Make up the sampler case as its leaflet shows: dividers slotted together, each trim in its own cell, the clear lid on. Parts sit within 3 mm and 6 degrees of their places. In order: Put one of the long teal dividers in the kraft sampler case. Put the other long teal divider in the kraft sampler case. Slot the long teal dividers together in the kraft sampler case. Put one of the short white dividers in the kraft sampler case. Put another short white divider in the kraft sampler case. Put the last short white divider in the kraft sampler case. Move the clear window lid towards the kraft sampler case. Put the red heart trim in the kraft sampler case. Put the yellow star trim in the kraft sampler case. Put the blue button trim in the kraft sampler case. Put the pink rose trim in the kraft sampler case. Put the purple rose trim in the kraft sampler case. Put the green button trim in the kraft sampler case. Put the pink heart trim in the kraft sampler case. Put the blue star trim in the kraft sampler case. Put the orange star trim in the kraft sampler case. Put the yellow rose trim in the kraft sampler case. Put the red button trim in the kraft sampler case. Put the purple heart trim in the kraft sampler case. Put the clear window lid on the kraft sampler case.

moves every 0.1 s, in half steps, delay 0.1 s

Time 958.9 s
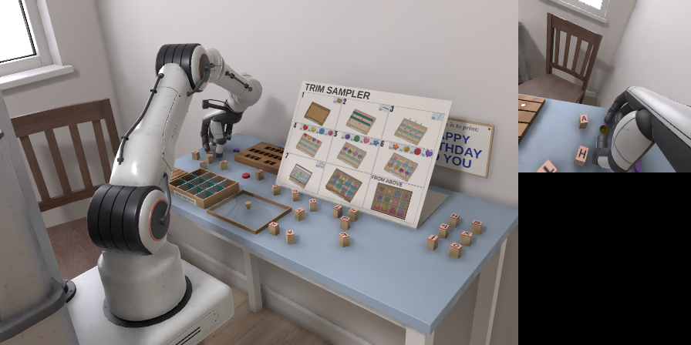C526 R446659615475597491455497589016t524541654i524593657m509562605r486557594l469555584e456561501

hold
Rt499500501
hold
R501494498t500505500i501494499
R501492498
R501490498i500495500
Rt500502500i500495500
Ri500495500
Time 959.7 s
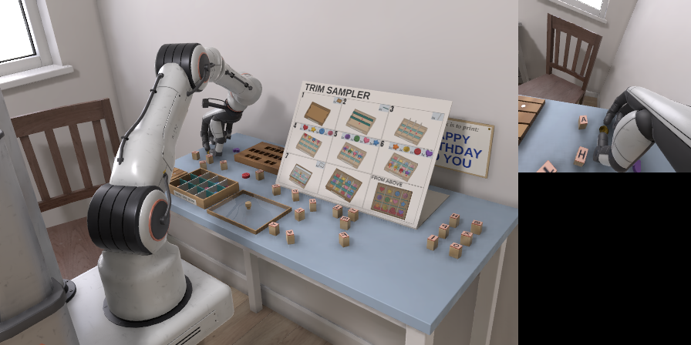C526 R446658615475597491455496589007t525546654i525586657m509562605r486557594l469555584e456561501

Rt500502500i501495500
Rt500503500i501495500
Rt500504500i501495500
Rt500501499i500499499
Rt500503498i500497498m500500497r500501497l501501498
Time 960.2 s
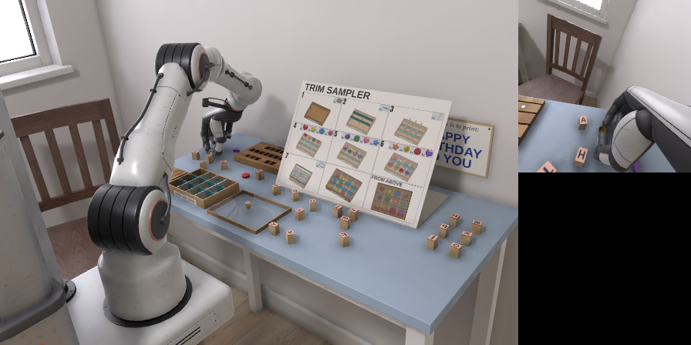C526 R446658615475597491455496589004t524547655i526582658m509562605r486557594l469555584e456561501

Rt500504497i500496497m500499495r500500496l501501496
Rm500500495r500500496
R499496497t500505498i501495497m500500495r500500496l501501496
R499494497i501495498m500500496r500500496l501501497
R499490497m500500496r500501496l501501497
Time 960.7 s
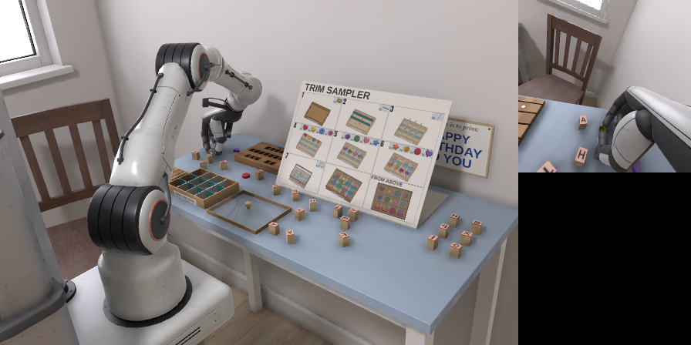C526 R446658615475597491455496589004t525547654i526582657m509562598r486557588l470557579e455561501

R501488498m500500496r500501496l500501497
R501490498m500500496r500501496l500501497
Rm500500496r500501496l500501497
Rm500501496r500501497l500501497
hold
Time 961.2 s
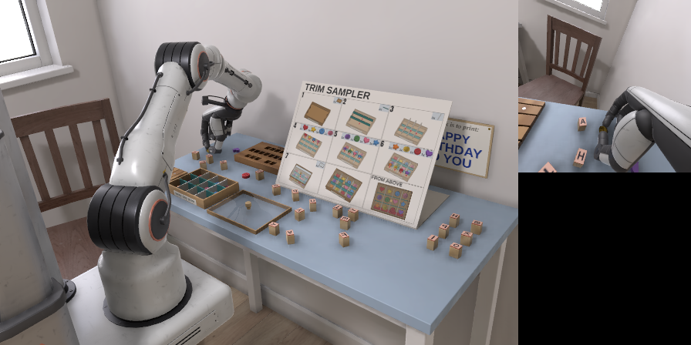C526 R446657615475597491455496589003t525547654i526582657m509562592r486558582l470559574e455560501

Rm500502498r499502498
R500494496
R502488496
R501480498
R501470498
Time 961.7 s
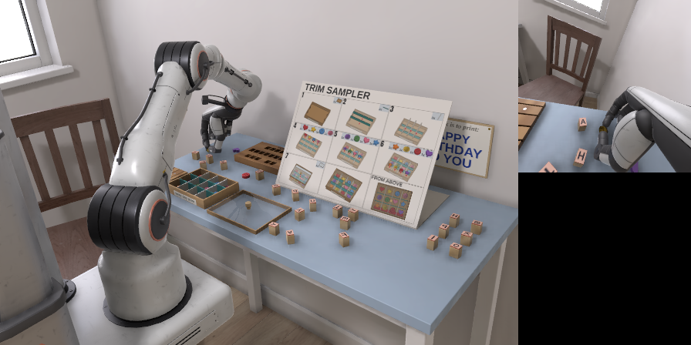C526 R446655615475597491455496589005t525547654i526582657m509564589r486560580l469559572e455559500

R498464495501498498500
R499460488503498495500
R495464470505498491500
R492470442507496486500
R490480416507494483500
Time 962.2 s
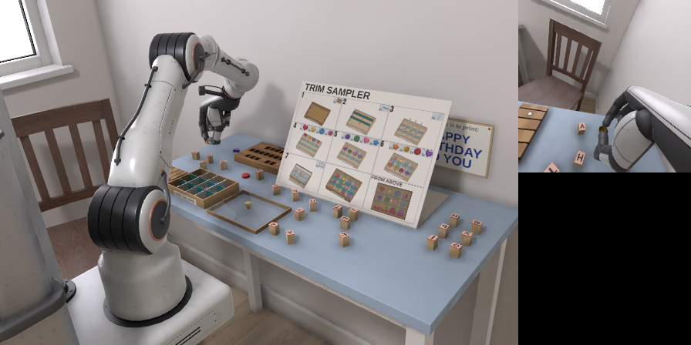C526 R446647611480598494453496588005t524547654i526582657m509564589r486560580l469559572e452549492

R488488397506494485500
R488496385504496488500
R486498380503496495500
R486500380500498500500
R487500383500500504500
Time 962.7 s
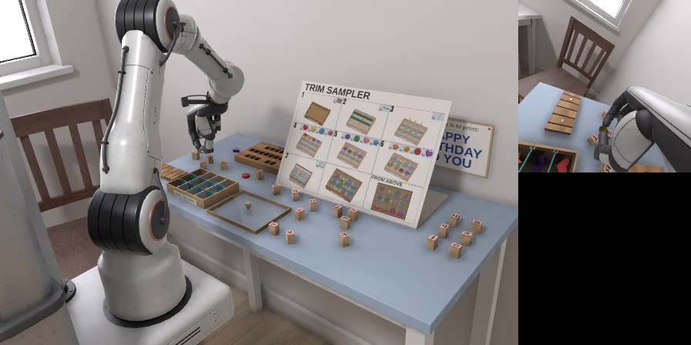C526 R443645582491600500450495587005t524547654i526582657m509564589r486560580l469559572e446530468

R486500384499502511500
R485500382498504517500
R487500392498504521500
R488502410498504521500
R491510435496504521500
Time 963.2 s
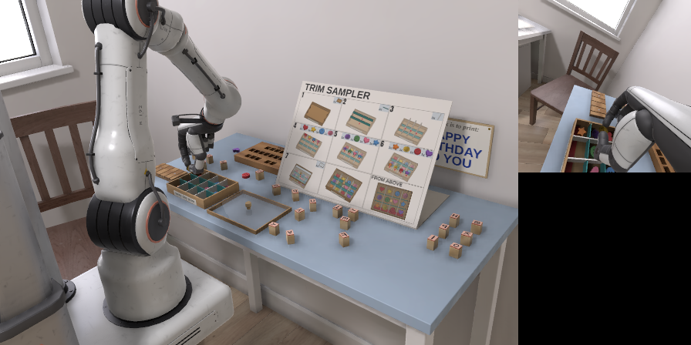C526 R439645552478598503454487588005t524547654i526582657m509564589r486560580l469559572e443523448

R495520461496502516500
R499520481496500512500
R499510493497500505500
hold
hold
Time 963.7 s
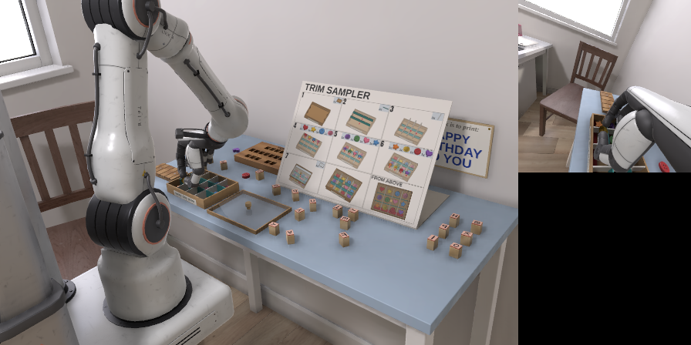C526 R437649545469595502457484589005t524547654i526582657m509564589r486560580l469559572e444523449

hold
R501498498
hold
R500502500
R497508501
R497510501
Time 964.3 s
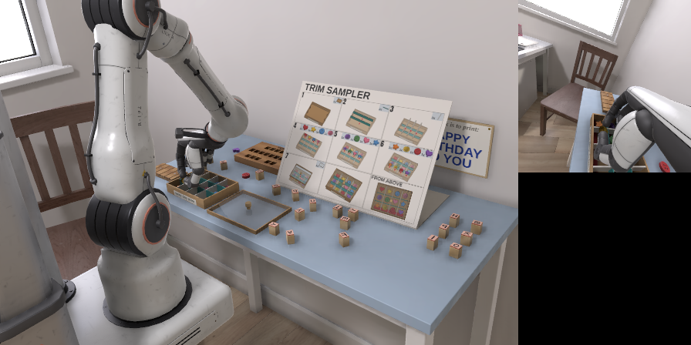C526 R437649545469595502457484589005t524547654i526582657m509564589r486560580l469559572e445523450

R498508499
R501504498
R501502498
hold
hold
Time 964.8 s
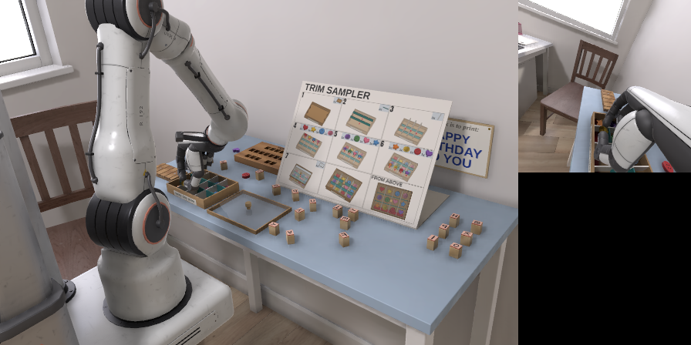C526 R436651545469595502457484589005t524547654i526582657m509564589r486560580l469559572e445524451

hold
Rt500502500i500497499
R501500498t500501500i500499500
Rt500499500i500501500
R501498498t500498500i500502500
R499492497t500497500i500503500
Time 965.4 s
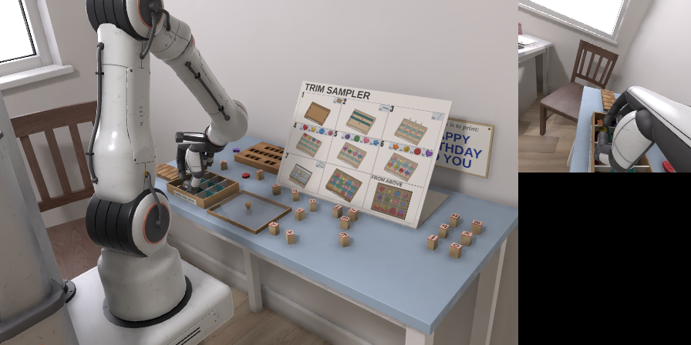C526 R437651545469595502457484589006t524546655i526582657m509564589r486560580l469559572e445524452

R499486497t500494500i499508500m500499505r500498503l500499502
R501476498t500494500i499509500m500499508r500499505l501497507
R504466502t500497500i499507499m500499508r500499505l500499506
R514470507499502493500m499500508r500499509l500499503
R528480515500504487500m499499507l501498504
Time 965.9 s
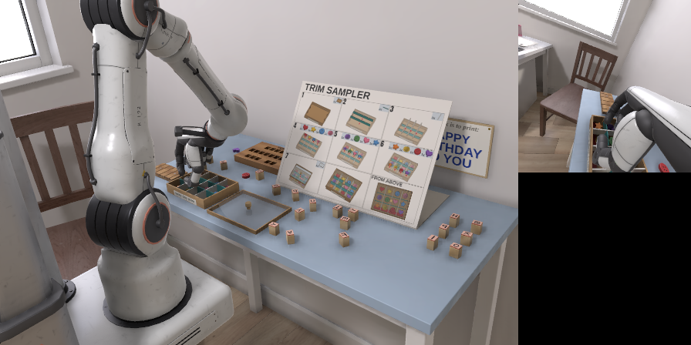C526 R437646546469595502457485589016t524540655i524592657m509563598r486559586l469557578e443522447

R548482525499508484500m500499506r500499506l501498504
R567484532499512481500m500500503l501499504
R585488544499514481500m500500502r500500502
R599498552497516485500l501500502
R606512553497516489500
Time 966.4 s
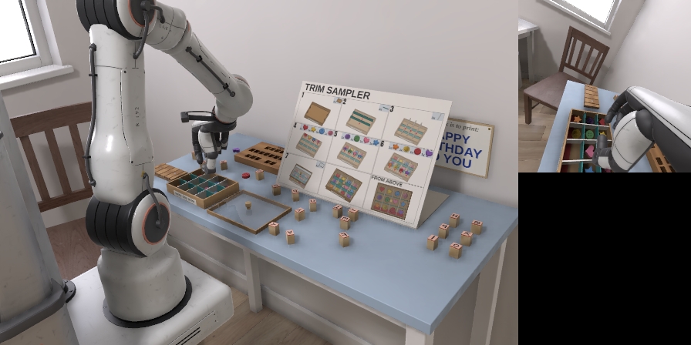C526 R455642555484599502465492593016t524540655i524593656m509562605r486557594l470555583e446524451

R598526549499514493500
R581542540499512497500
R558550528497508501500
R533546515499504502500
R515536506500504500500
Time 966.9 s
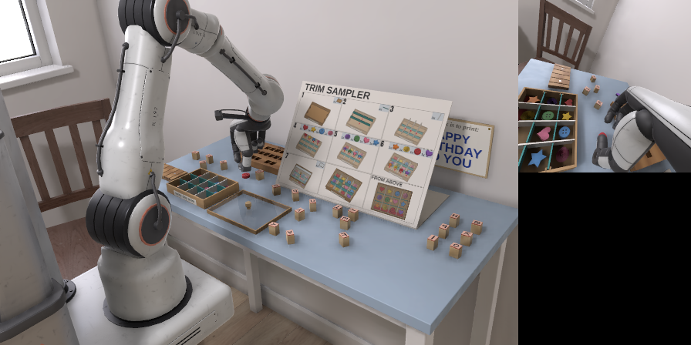C526 R477652566486599499474497597016t524540655i524593656m509562605r486557594l470555584e457531465

R504518500500502500500
hold
R499498497
hold
R499500497
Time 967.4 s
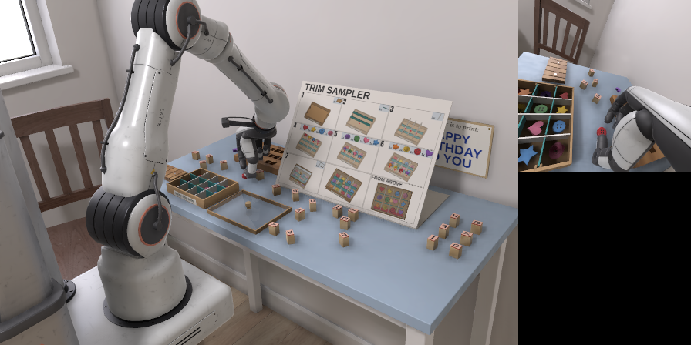C526 R478656567486599499475497597016t524540655i524593656m509562605r486557594l470555584e458532467

R498506499503500499500
R496514498
R496514498
R498510499
R499506497
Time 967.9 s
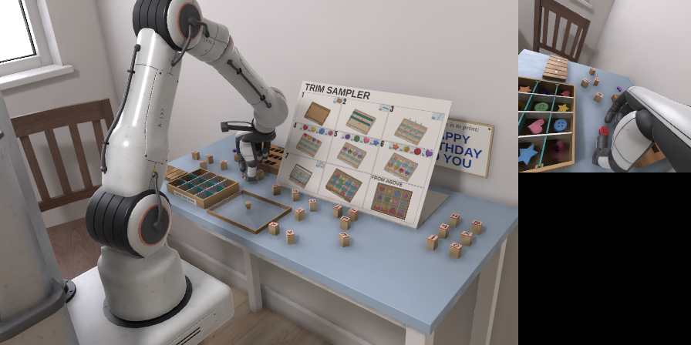C526 R477659567486599500475496597016t524540655i524593656m509562605r486557594l470555584e458533468

R499506497
hold
hold
R499494497t500502500i500497500
R499488497t500504500i501495500
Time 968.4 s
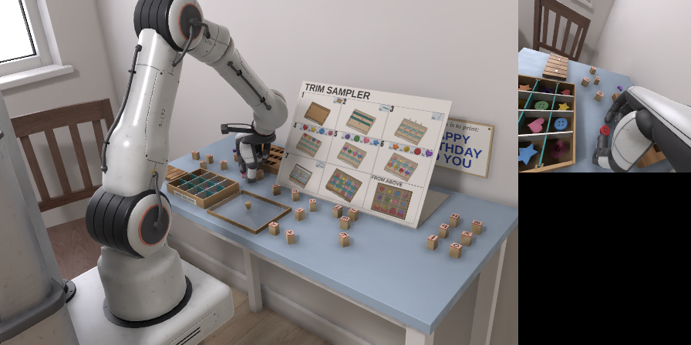C526 R477659567486599500475496597015t524541654i524593656m509562605r486557594l470555584e458533468

R501488498t500504500
Ri501495500
Rt500502500i500495500
Rt500502500i500495500
R499498497t500503500i500495500
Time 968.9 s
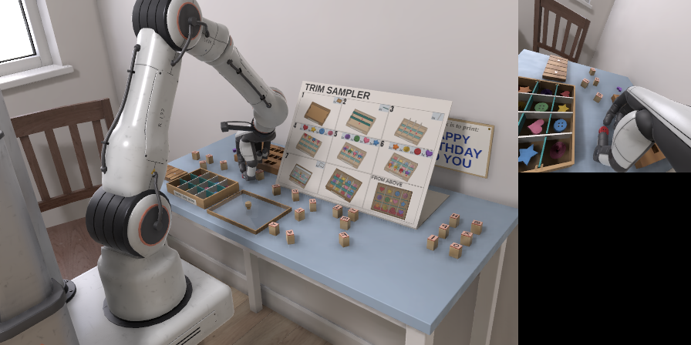C526 R477658567486599500475496597006t525546654i525585657m509562605r486557594l470555584e458532467

Rt500503500i501495500
Rt500499500i500499499
Rt500502499i500497498m500500499r500500498l500501499
R499496497t500504498i500495497m500500496r500500496l500501497
R499490497t501506497i501495497m500500495r500500496l501501496
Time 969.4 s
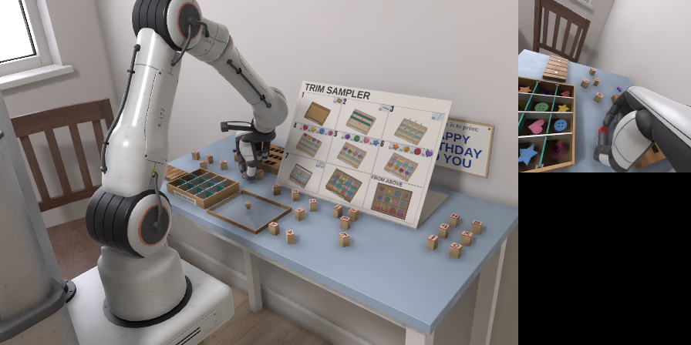C526 R477658567486599500475496597005t524546655i525583657m509562603r486557592l470556583e458532467

R501484498m500500495r500500496l501501496
R501478498t500507497i501494497m500500496r500500496l501501496
R501470498m500500496r500500496l501501497
R499464497m500500496r500501496l500501497
R494462495502500496500m500500496r500501496l500501497
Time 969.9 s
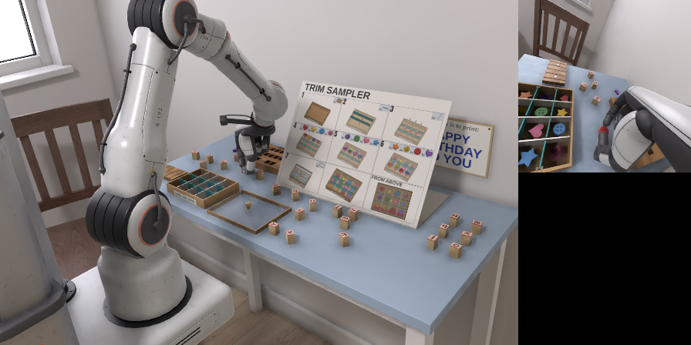C526 R477652567486599501475496597005t524546655i525583657m509562596r486558586l470557577e456530464

R486462488503498495500m500500496r500501496l500501497
R468470470500492491500m500500496r500501496l500501497
R448480453499488488500
R429490438501486489500t501507497m500502498r499502498l500501498
R418496428501484494500
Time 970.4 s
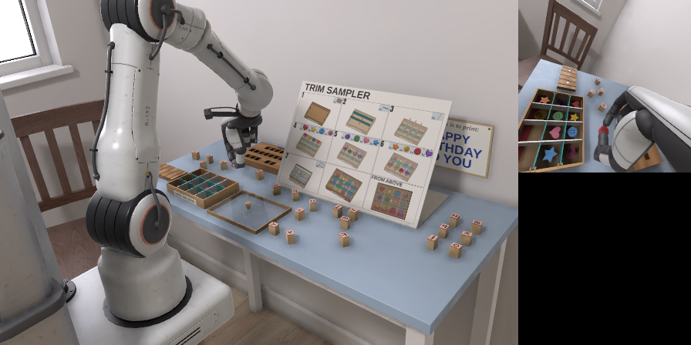C526 R467645558495600502468497595006t524546655i525583657m509562590r486559581l469559573e447524452

R415498424497484501500
R416500427496486507500m500501499r500502499
R430504436496490512500
R443508450497492514500
R465516468496496512500
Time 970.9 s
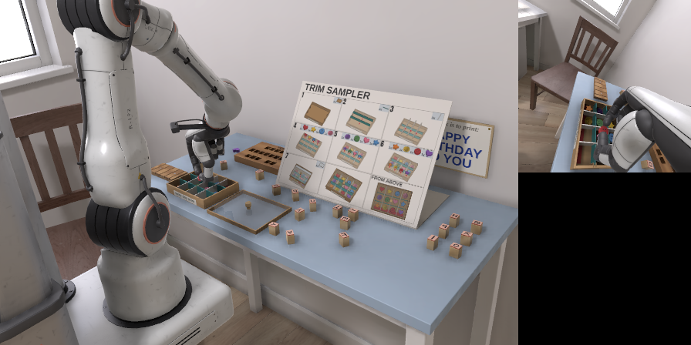C526 R446646540490600500458496591007t525546655i525583657m509564589r486561579l469560572e439521438

R481522484495498509500
R493516492
R499506497
R501500498499500502500
hold
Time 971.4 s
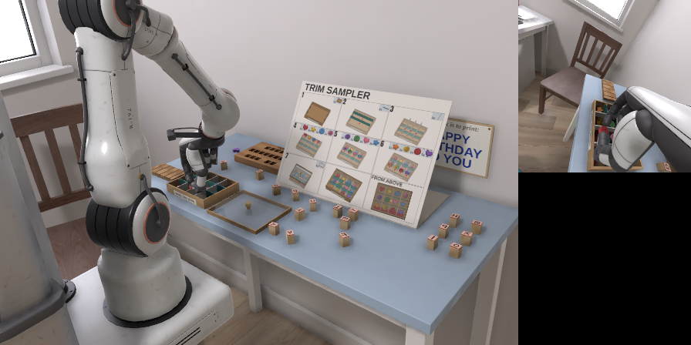C526 R443650538487599498457496590007t525546655i525583657m509564589r486561579l469560572e440521440

hold
R503502499499498502500
R503508499497498501500
R503510499
R501508498
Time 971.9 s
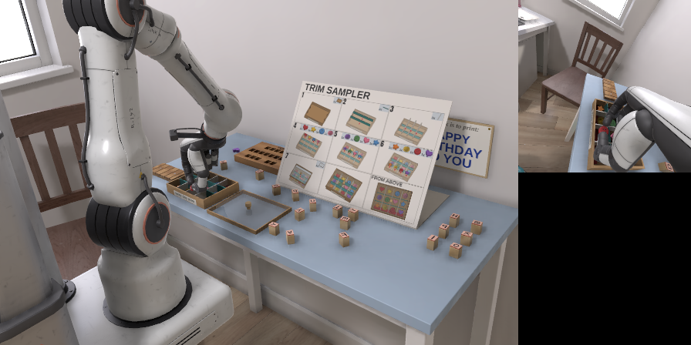C526 R444651538486599496456497590007t525546655i525583657m509564589r486561579l469560572e441521442

R501506498
hold
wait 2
Rt500504499i500497499
Rt500501500i500499500
Rt500499500i500501500
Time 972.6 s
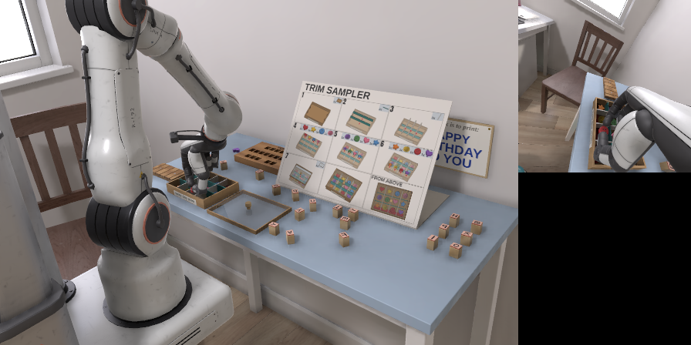C526 R444652538486599497456497590007t524546655i525584657m509564589r486561579l469560572e441521443

Rt500498500i500502500
R501494498t500497500i500503500
R501486498t500494500i499508500m500498507r500500504l500499502
R500474500t500496500m500499508r500497508l501497508
R500468500m500500508r500498505l501498505
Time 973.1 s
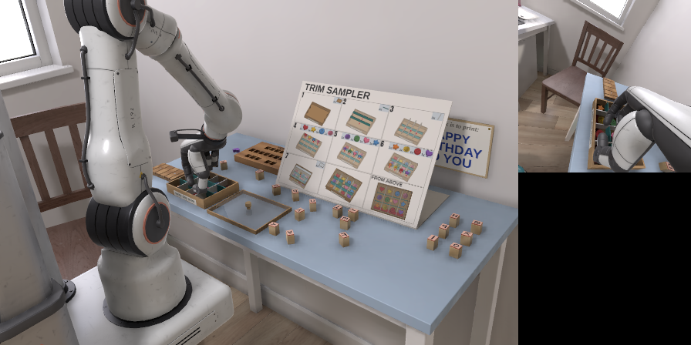C526 R444650538486599497457497590014t524542655i525590657m509563593r486561582l469559573e440521441

R503472511498506499500m500500508r500497507l501498508
R508480524497514496500m500499507r500498506l501499506
R511484540497522494500m500498505r500499506
R514482548496528491500m500500503l500500502
R518484557497534489500m500500502r500500502
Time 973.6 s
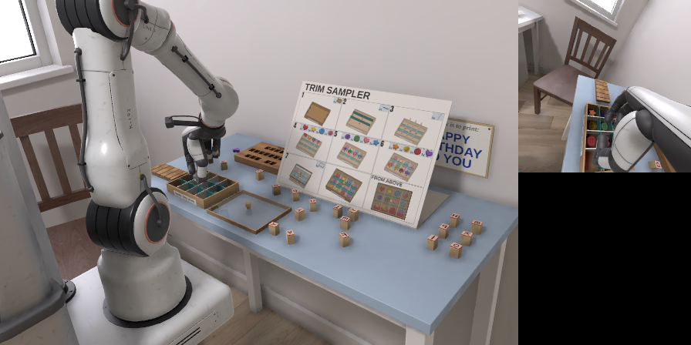C526 R446644546489599495471502596016t524540655i524593657m509562604r486557593l470556584e439521440

R519486564498536490500
R519490568501538494500
R519494567503536495500
R520496562505534496500
R521496563505532496500
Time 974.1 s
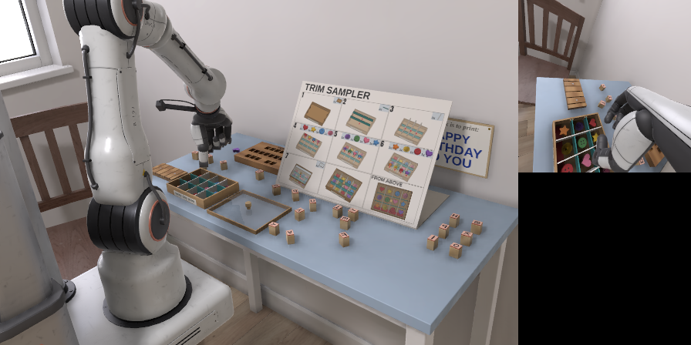C526 R451642562493600496502504600016t524540655i524593657m509562605r486557594l469556584e439522448

R523498564504532497500
R526500568502532501500
R527500570501534503500
R527500570500536500500
R526500572499538497500
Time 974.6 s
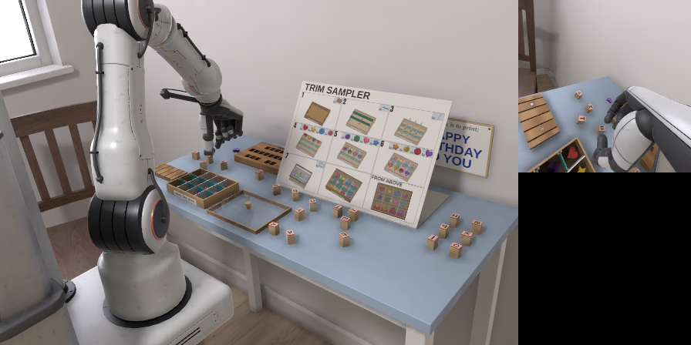C526 R458642581491600499533504594016t524540655i524593657m509562605r486557594l469556584e441527462

R526502575497540496500
R526508579497544494500
R525518585499550488500
R524526587503554486500
R520536578503550486500
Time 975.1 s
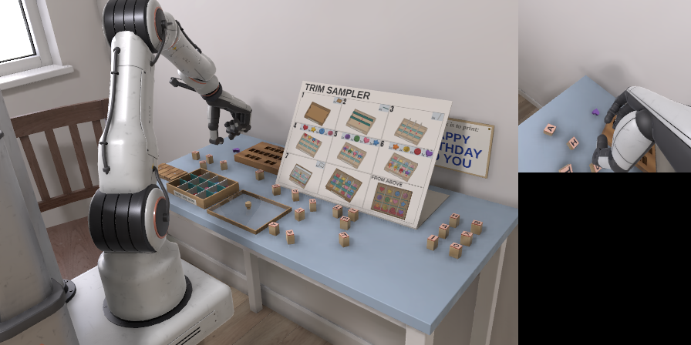C526 R464644604494600500569504572016t524540655i524593657m509562605r486557594l469556584e440540485

R516546565503544486500
R511548540504532488500
R505540516502518492500
R503524504500508496500
hold
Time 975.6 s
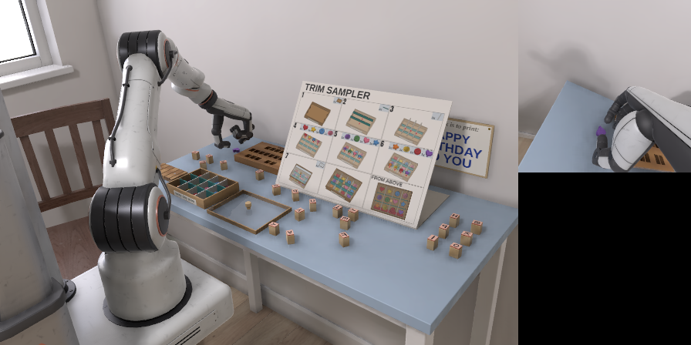C526 R468655617502600502588497548016t524540655i524593657m509562605r486557594l469556584e437554499

R499500497501500498500
R500498496
hold
hold
R504504497
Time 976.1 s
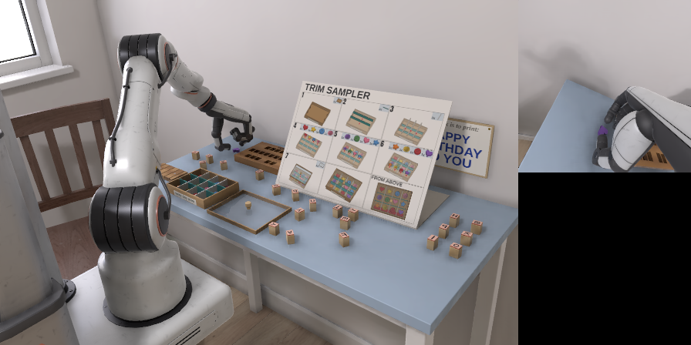C526 R468656617503600502588496548016t524540655i524593657m509562605r486557594l469556584e437554499

R506512497
R506514497
R502510496
R499506497
R499504497
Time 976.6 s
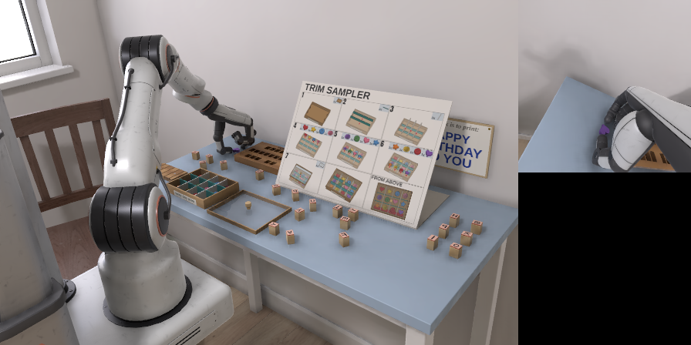C526 R469659617503600502588496548015t524540655i524592657m509562605r486557594l469556584e437555500

R499504497
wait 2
R499496497t500504500i500496500
R499488497t500505500i500495500
R498488499i501495500
Rt500503500i501495500
R499496497i501495500
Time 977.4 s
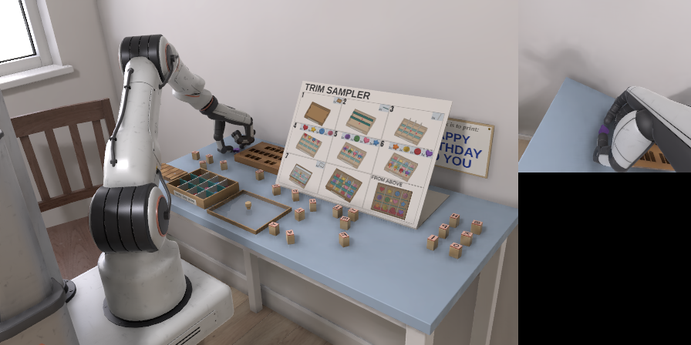C526 R469658617503600502588496548009t524545655i525588657m509562605r486557594l469556584e437555500

Rt500502500i500495500
Rt500503500i500495500
Rt500504500i500495500
Rt500500499i500498499
Rt501503498i501497498m500500497r500500498l501500498
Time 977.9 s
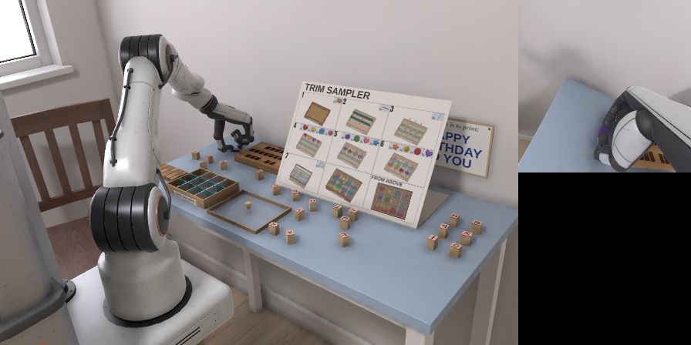C526 R469657617503600502588496548004t524547656i525582658m509562605r486557594l469556584e437555500

R501498498t501505497i501495497m500499495r500500496l501501496
R501492498i501495497r500500496
R501484498t500507497i501494497m500500495r500500496l501501496
R499476497m500500495r500500496l501501497
R499468497m500500496r500500496l500501497
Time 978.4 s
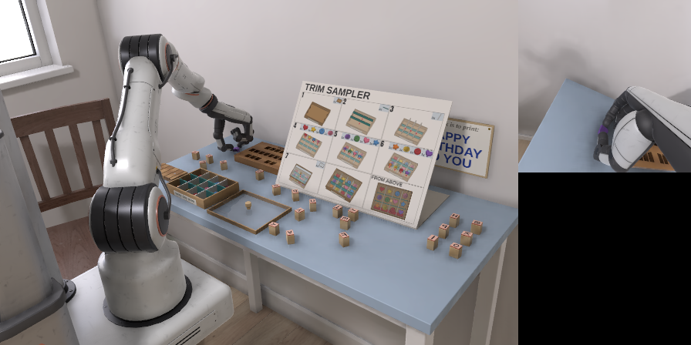C526 R469656617503600502588496548004t525547655i526582657m509561599r486557588l470557579e437554499

R500464496m500500496r500501496l500501497
R501460494499494502500m500500496r500501496l500501497
R500458487498484504500m500500496r499501496l500501497
R497456471499470506500m500501497r499501497l500501497
R494456456499456506500
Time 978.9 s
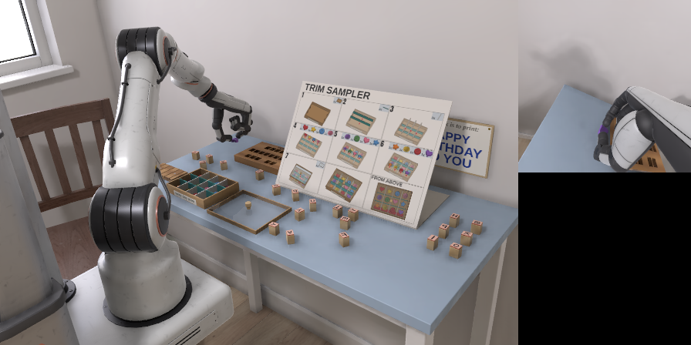C526 R468646615502600501583498555004t525547655i526582657m509561592r486558582l469559574e438546492

R494468443497448505500m500502498r500502498
R490480436496444507500
R489488438497444505500
R489488443498448504500
R490492445498454504500
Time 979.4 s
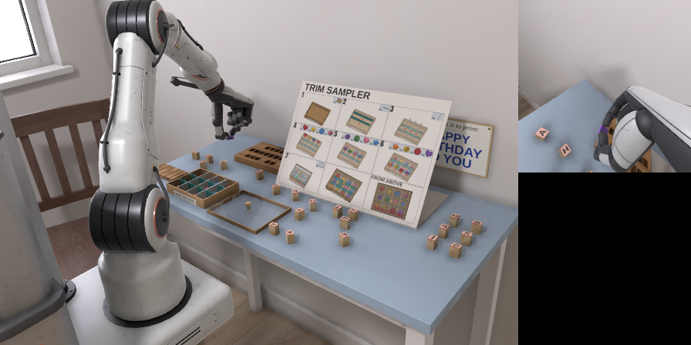C526 R465640600499600498547502588005t525547655i526582657m509564590r486560580l469559573e442533475

R490494450499458502500
R491496452497462501500
R490496454497464501500
R490498454499464502500
R490496454499464502500
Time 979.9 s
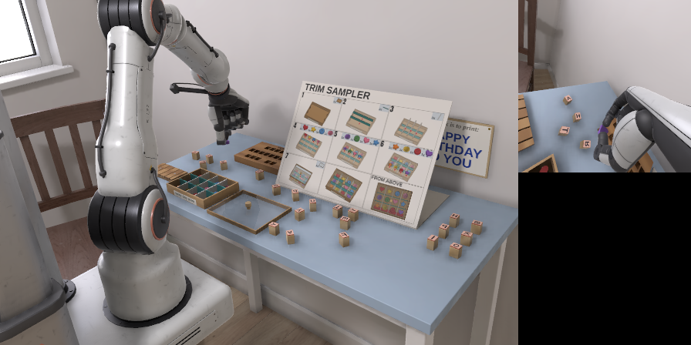C526 R463639587501600496510504599005t525547655i526582657m509564590r486560580l469559573e443528465

R490498454499462502500
R489498452499460502500
R491500448498456504500
R490498445500454504500
R489500443502450505500
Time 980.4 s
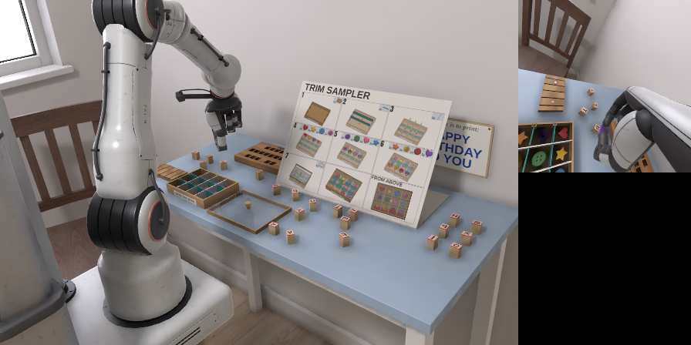C526 R460639573503600497468504595005t525547655i526582657m509564590r486560580l469559573e445526458

R488500437502444505500
R487502430501438507500
R486502423501432507500
R487502421501430507500
R486504418499428506500
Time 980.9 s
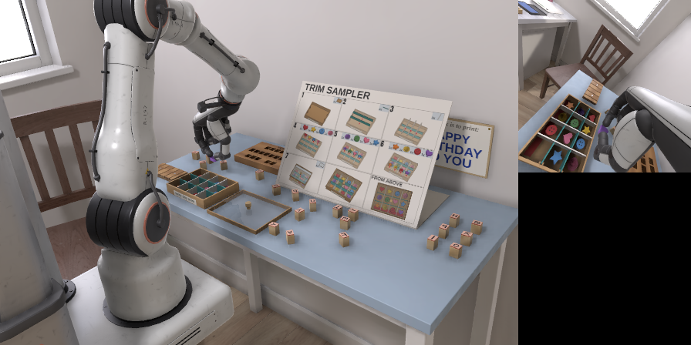C526 R456640556501600502425500566005t525547655i526582657m509564590r486560580l469559573e447525456

R484506417497428505500
R483508419495428504500
R486518427495434504500
R489530440495446504500
R494536456494462503500
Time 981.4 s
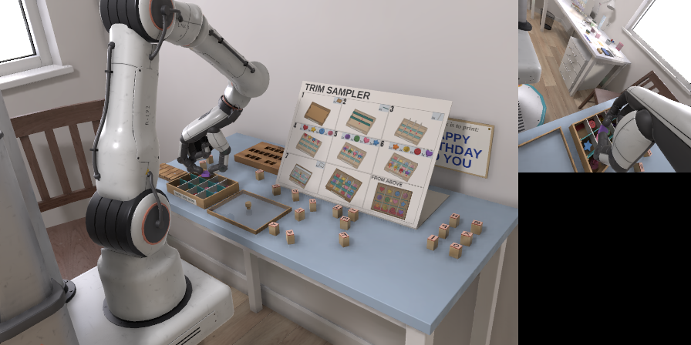C526 R452643536498600503400497508005t525547655i526582657m509564590r486560580l469559573e449526459

R496536473495476502500
R498524486496488500500
hold
hold
R502504496499498502500
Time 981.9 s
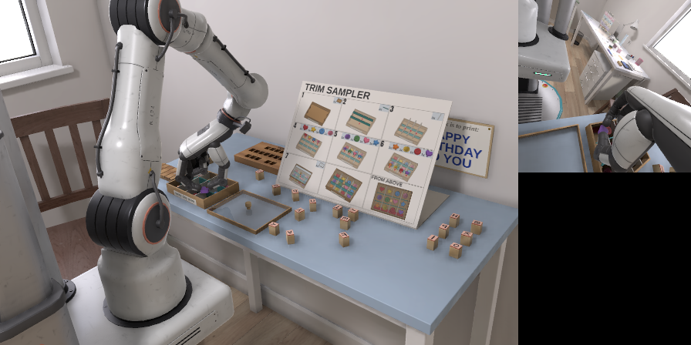C526 R452649531497600500400497492005t525547655i526582657m509564590r486560580l469559573e451528462

R502510496499496502500
R502510496
R502508496
R502506496
hold
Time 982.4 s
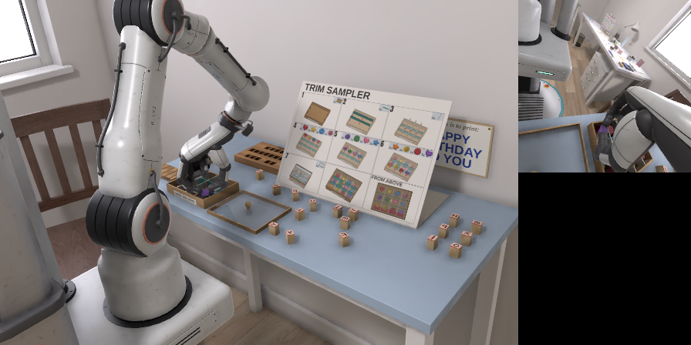C526 R452652531496600499401496490005t525547655i526582657m509564590r486560580l469559573e452529464

R499500497
hold
hold
hold
R502498501
R501498503501502498500
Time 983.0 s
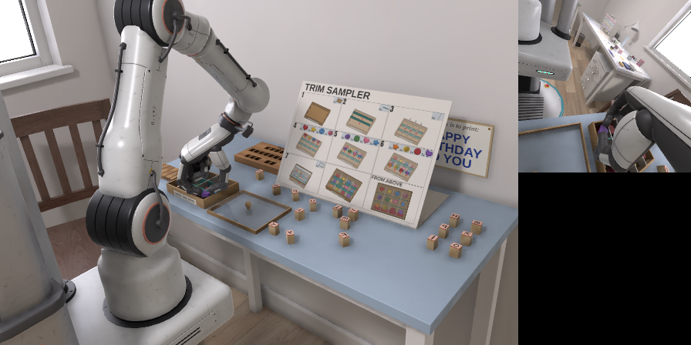C526 R452652531496600499401496490005t525547655i526582657m509564590r486560580l469559573e452529464

hold
hold
hold
Rt500504499i500497499
Rt500501500i500499500
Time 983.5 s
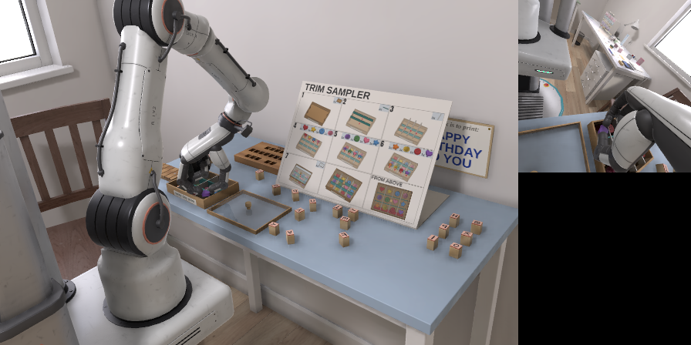C526 R452652531497600500400497491005t525547655i526582657m509564590r486560580l469559573e451529464

Rt500499500i500501500
Rt500498500i500502500
R501494498t500497500i500503500
R501486498t500493500i499509500m500499506r500497504l500500503
R501474498t500495500m500499508r500498509l500499505
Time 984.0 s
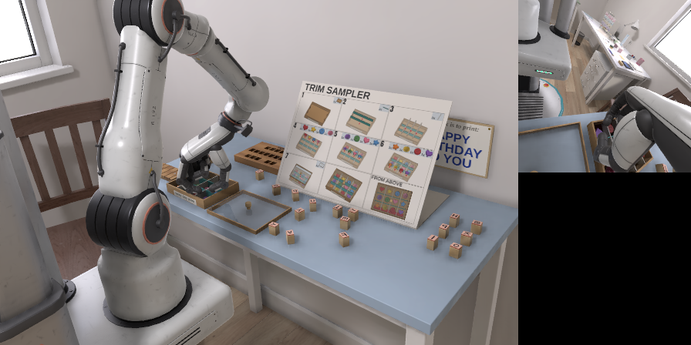C526 R452651531497600500400497491011t525543655i525587657m509563591r486559581l469559573e451529464

R502468496t500498500m500500508r500500507l502496506
R512474490500506500500m500500508r500500504l501497507
R527482483499514497500m500499507r500500503l500500504
R546486472499522497500m499499505r500500503l500500504
R559486465501528498500r500500503
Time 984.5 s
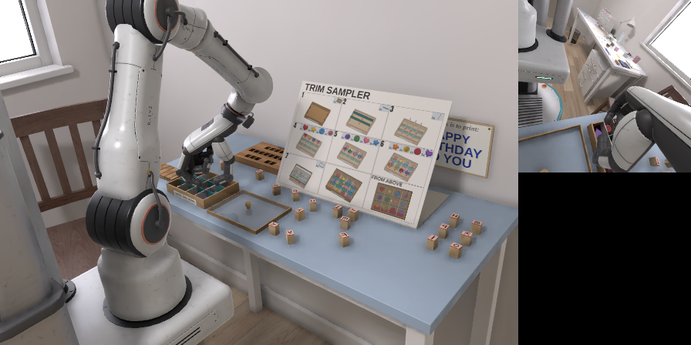C526 R458645528498600500400498501015t524541655i525592657m509562604r486558590l469557582e451526457

R575494456500536500500m500500501r500500503
R585506450498542499500m500500501r500499502l500499501
R576518454500536500500r500499502
R560522463500528500500
R541524474500520500500
